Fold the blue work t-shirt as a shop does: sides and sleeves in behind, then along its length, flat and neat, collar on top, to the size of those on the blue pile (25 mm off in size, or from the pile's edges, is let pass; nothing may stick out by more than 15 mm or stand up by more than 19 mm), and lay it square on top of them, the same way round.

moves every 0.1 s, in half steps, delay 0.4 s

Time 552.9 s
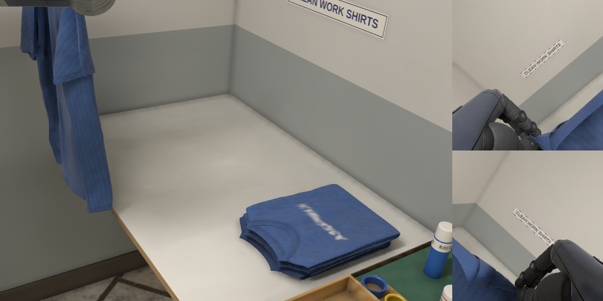C529 R419553558525594524568465565000t515540625i524550626m506551625r490543556l478542551e443554491 L387553607531594515415535460000t514461625i525452625m506450626r490457556l478458551e380560543

hold
hold
hold
hold
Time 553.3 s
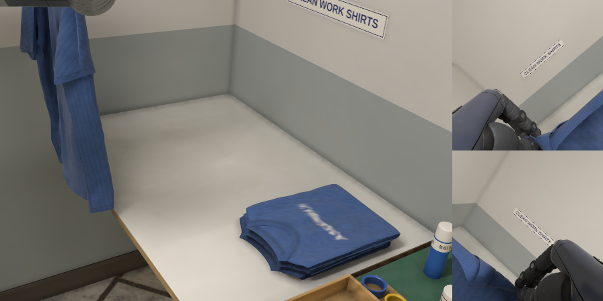C529 R419553558525594524568465565000t515540625i524550626m506551625r490543556l478542551e443554491 L387553607531594515415535460000t514461625i525452625m506450626r490457556l478458551e380560543

B492500500
B481500500
B473500500
B478500500
B489500500
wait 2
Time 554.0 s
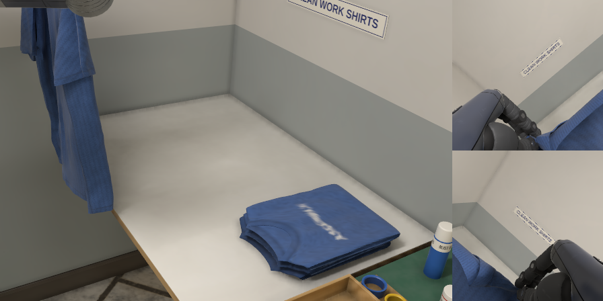C529 R417554557524594524568466565000t515540625i524550626m506551625r490543556l478542551e440554489 L384554606530594515415534459000t514461625i525452625m506450626r490457556l478458551e377560541

hold
L505502506499500501500
L487496495
hold
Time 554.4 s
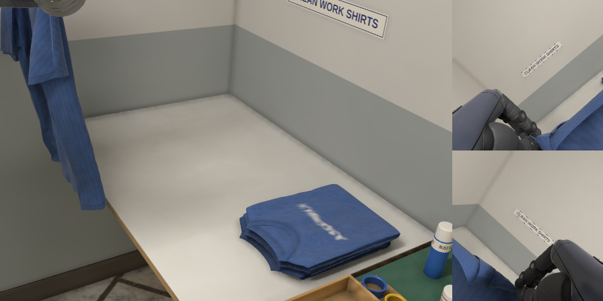C529 R409552552526594525568465565000t515540625i524550626m506551625r490543556l478542551e435554485 L376552600532594516416535460000t514461625i525452625m506450626r490457556l478458551e371560538

hold
hold
hold
R504502504 L504502504
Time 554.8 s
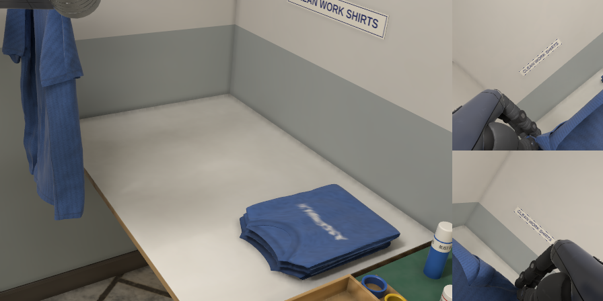C529 R412554554524594524568466565000t515540625i524550626m506551625r490543556l478542551e435554486 L380553603530594515415534459000t514461625i525452625m506450626r490457556l478458551e372560538

R499504501 L500504503
R493508498e500510500 L493508498e500510500
R490514498e500518500 L489514497e500518500
R492520497e500526500 L492522497e500526500
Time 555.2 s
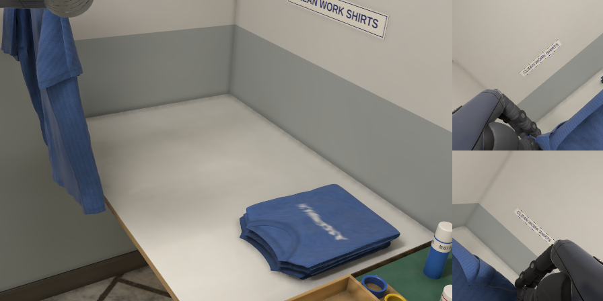C529 R411553553525594524568465565000t515540625i524550626m506551625r490543556l478542551e435554485 L379553602531594515415534459000t514461625i525452625m506450626r490457556l478458551e372560538

R496528498e501534499 L497530500e501532501
R499538501e500540497 L499538501e500538500
R500546503e500546497 L499544501e500544500
R499550501e500550497 L499550501e500550500
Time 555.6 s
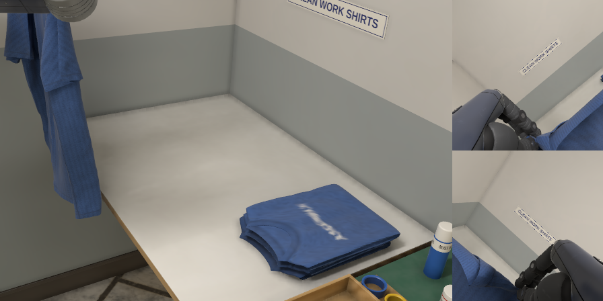C529 R411556553525594524568465565000t515540625i524550626m506551625r490543556l478542551e435556486 L378556602531594515415534459000t514461625i525452625m506450626r490457556l478458551e372562538

R494548500e500550497 L496550501e500550500
R493544498e500548500 L494546500e500548500
R494542500e500548500 L494542500e500546500
R496542501e501546499 L496540498e500544500
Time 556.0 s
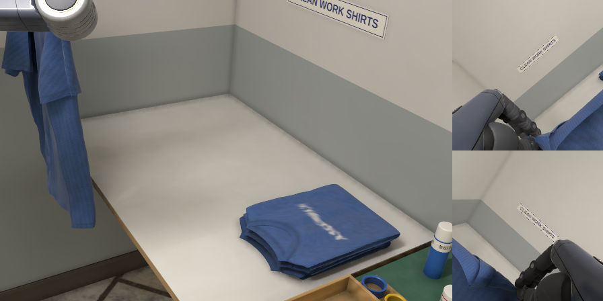C529 R411565553525594524568465565000t515540625i524550626m506551625r490543556l478542551e435564485 L379565602531594515415534459000t514461625i525452625m506450626r490457556l478458551e372570538

R497538500e500540497 L497538500e500540500
R497538500e500542497 L497538500e501540501
R497540500e500544500 L496542501e501544501
R497538500e500542500 L496540501e500540500
